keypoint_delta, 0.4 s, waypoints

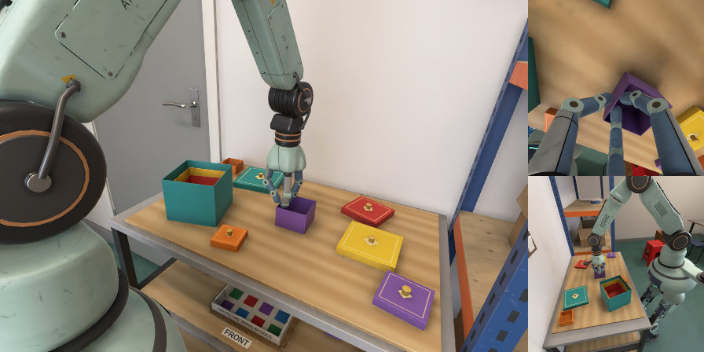R 59 352 612, -1 100 0, 89 0 -45, 13, tips 0 -14 146, 13 7 147, -13 7 147. Base. Camera 417, 1 43 90, 100 -3 0

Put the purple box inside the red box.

R500500500510500495490500505t500504500i494497500m506497500
